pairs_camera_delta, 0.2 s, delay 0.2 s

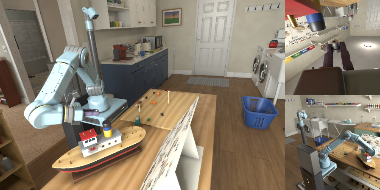R -197 76 667, 86 3 51, -48 -29 83, 16. Base. Camera 1390, -6 -92 -39

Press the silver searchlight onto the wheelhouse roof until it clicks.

position x=-29 y=+25 z=-37 rotation rx=+4.2 ry=+16.7 rz=-2.3 grip=-16 | base forward=+0 left=+0 turn_left=+0.0
